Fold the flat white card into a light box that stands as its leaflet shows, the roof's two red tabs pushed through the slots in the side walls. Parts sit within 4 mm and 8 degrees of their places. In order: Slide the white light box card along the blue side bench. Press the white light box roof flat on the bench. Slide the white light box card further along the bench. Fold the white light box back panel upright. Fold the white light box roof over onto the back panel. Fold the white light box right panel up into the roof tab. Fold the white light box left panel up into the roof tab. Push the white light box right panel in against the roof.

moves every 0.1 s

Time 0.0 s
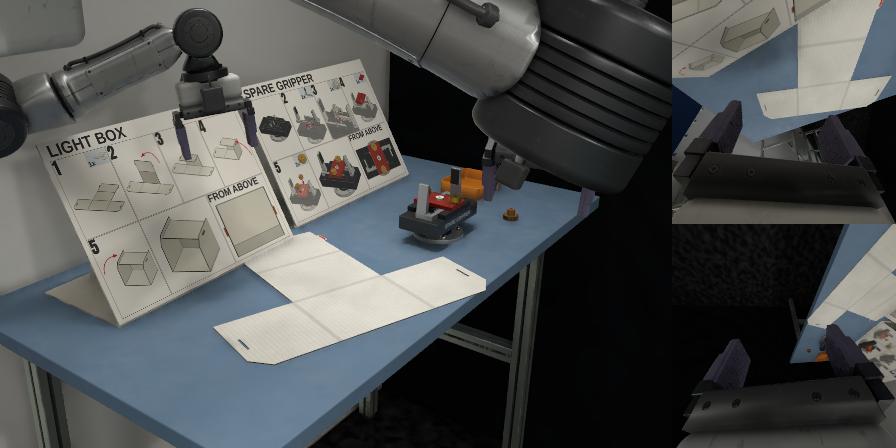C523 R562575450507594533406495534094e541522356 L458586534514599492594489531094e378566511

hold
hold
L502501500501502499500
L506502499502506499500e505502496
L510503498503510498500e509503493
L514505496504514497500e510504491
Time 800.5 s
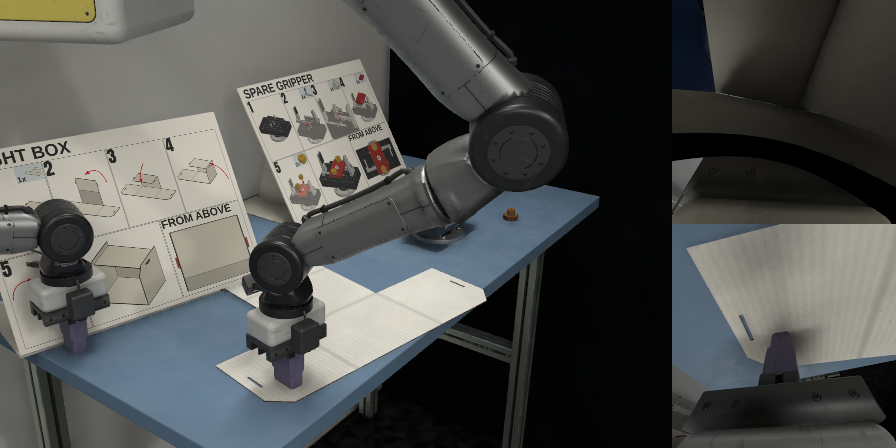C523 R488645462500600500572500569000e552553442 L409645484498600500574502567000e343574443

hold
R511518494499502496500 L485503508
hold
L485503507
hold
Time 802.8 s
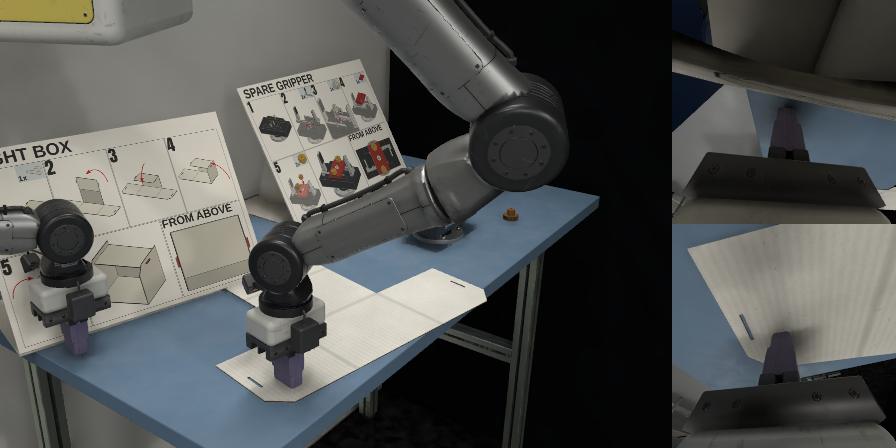C523 R488644462500600500573500568000e553552441 L411645481498600500575501566000e344575442

hold
R500500500
hold
R500500500 L500500500
R500496500e500495501 L500495500e500495501
R500488500e500487501 L500488500e500486501
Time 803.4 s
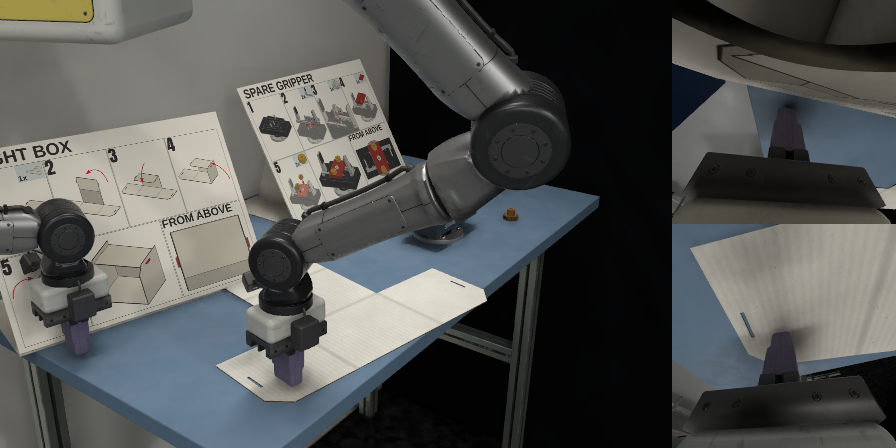C523 R488644462500600500573500568000e553551441 L411644481498600500575501566000e344574442

R500482500e499481501 L500482501e500480501
R500481500e499480501 L500481500e501480501
R500485500e499485500 L500486500e501484501
R500493500e499492500 L500493500e501492500
Le500499500
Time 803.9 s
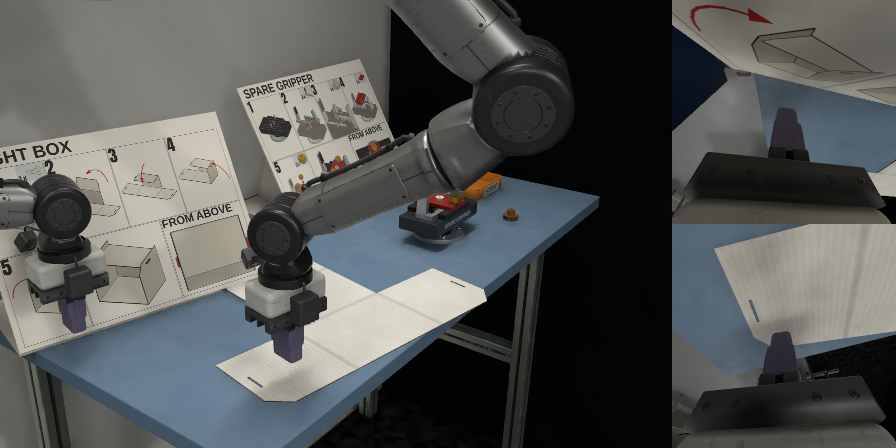C523 R488635462500600500573500568000e553543442 L411635481498600500575501566000e344565442

hold
hold
hold
R499501503 L512499501
R499501505 L523497504500501500500
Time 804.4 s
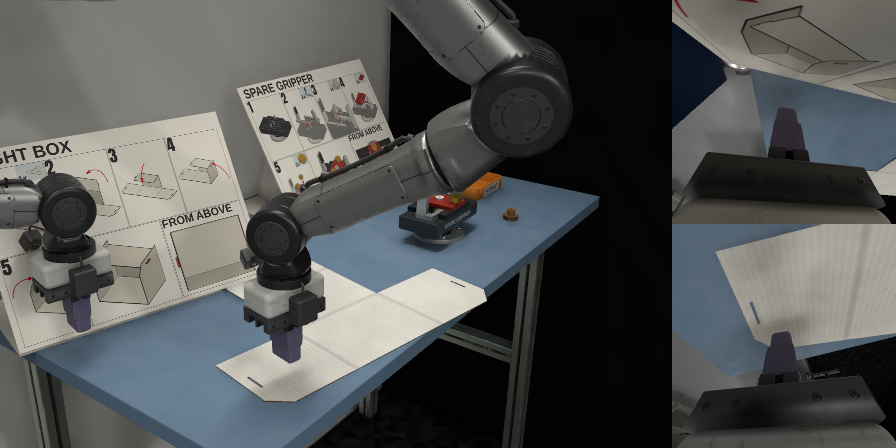C523 R488635463500600500573500568000e553543442 L414635481498600500575501566000e346566442

R500501507 L530497510501507501500
R499501509 L529497515503513502500
R497502511 L524498519504516503500
R498502511 L520498519504518503500
R498502512 L519498519504518503500e513504528
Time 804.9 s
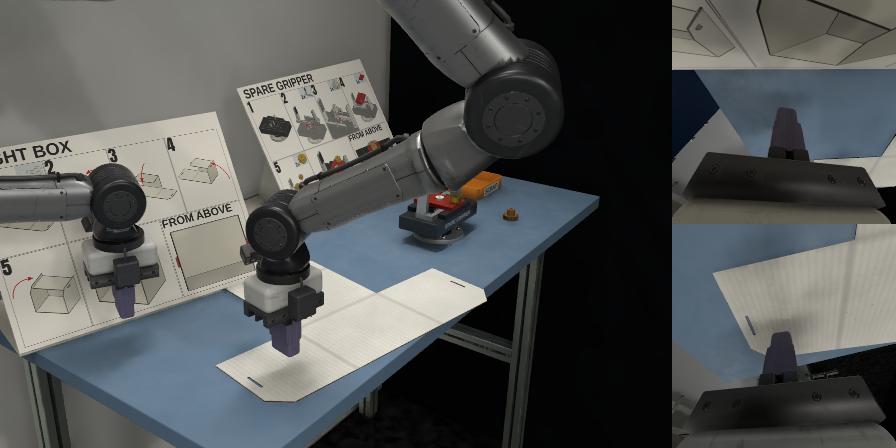C523 R487636468500600500573500568000e551544445 L428634490495600507590502543000e357570452

R497502512 L519499519504518503500
R497503514 L519499520503519503500
R498503515 L519499519503518502500
R497502516499500500500 L519498519504518502500
R496503516 L518499519504518503500
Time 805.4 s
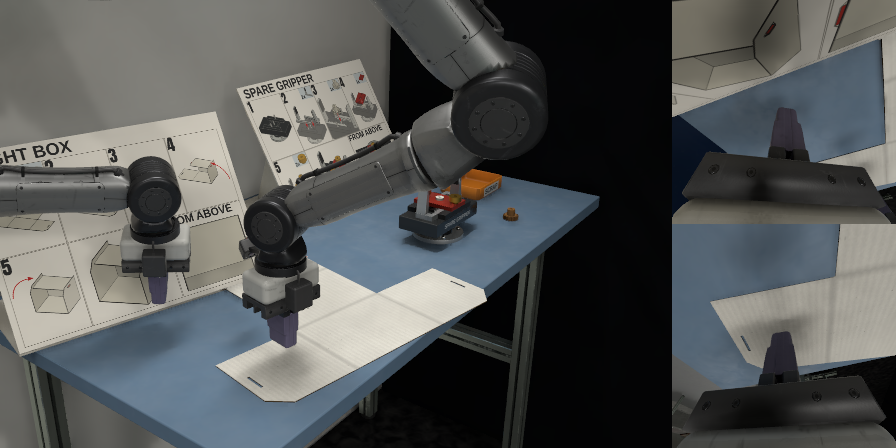C523 R486637475500600500573500568000e549546449 L437633500493599515599505514000e365571466

R496503517 L519499520504518503500
R497503517 L520498519504518502500
R497503517500500499500 L519498519504518502500
R497502517 L518499519504518503500
R497502516 L519499519503518503500e515496525
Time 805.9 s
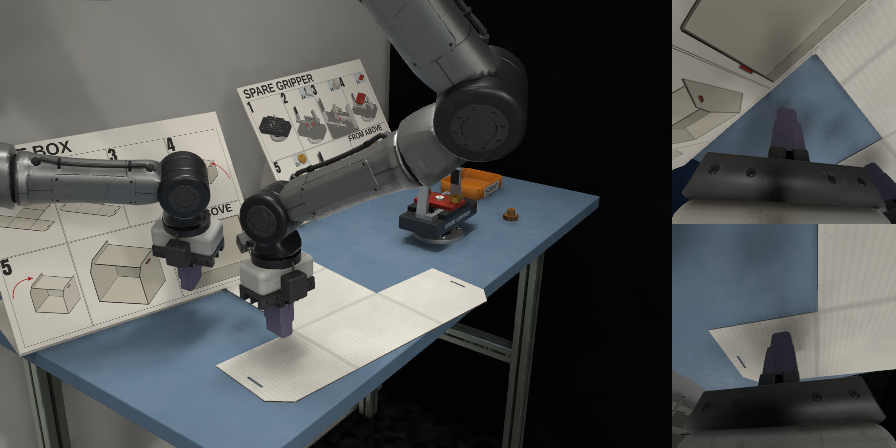C523 R484639485501600499573500568000e545548455 L449632512495597526596511476000e373570478

R498502515 L521498519503519503500
R498503514 L519498519504518503500
R497502513 L519498518504518502500
R497502511 L519498519504518502500
R498502511 L520498520504518503500
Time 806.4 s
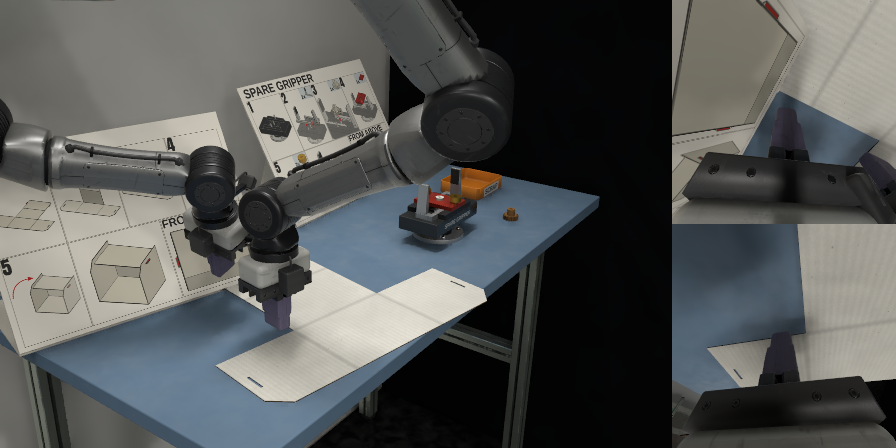C523 R482640492501600499573500568000e542549459 L459631523500594534582519446000e381567490

R498501510 L520499519504518503500
R499501508e497500509 L519500518503518502500
R498501507 L516504518503516502500
R499501506 L512510518503514502500
R500501503499500500500 L505515512502508501500
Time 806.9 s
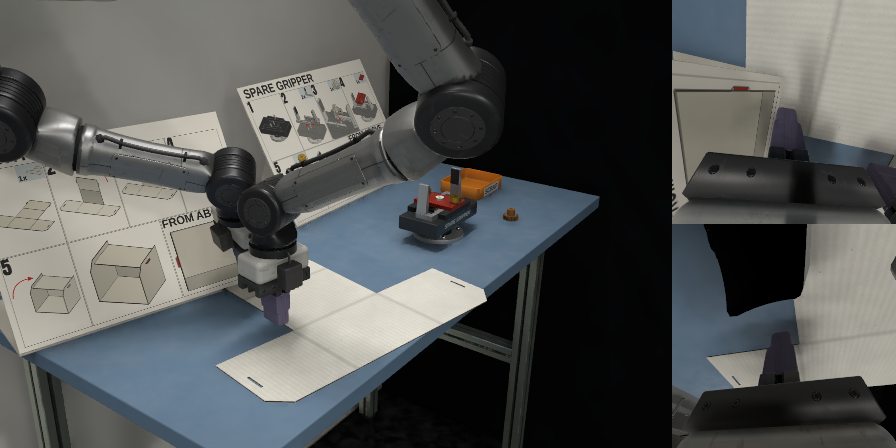C523 R481641496501600499573500568000e541550463 L468633532506592538562526426000e390562498

R500501502 L499516507501503500500
R499500502 L498511503500501500500
R499500502 L499504501
L500501500
hold
hold
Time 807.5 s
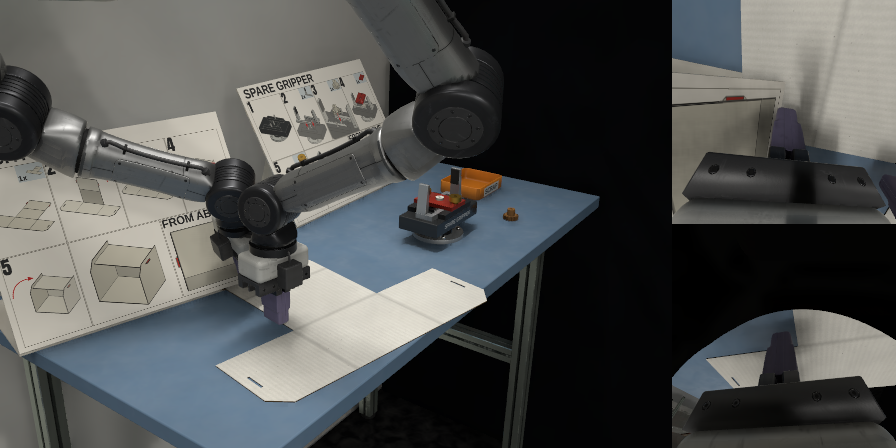C523 R481641497501600498573500568000e540550464 L467638534507592539560527425000e392562499

hold
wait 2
R500503500 L500501500
R500506500 L500503500
R500506499 L500503500
R500506499 L500503501
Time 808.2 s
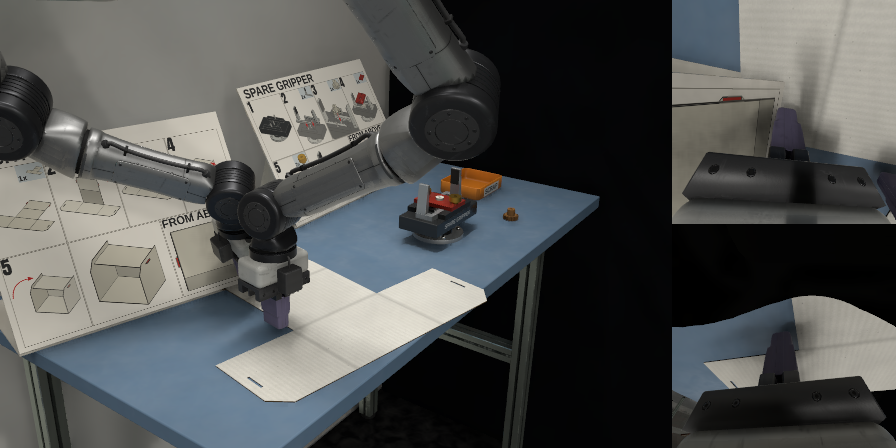C523 R481643497501600498573500568000e539550464 L467639534507592538560527425000e392562498

R500506499 L500503501
R500506500 L500503501
R501505500 L500504500
R500503500 L500503500
R500502500
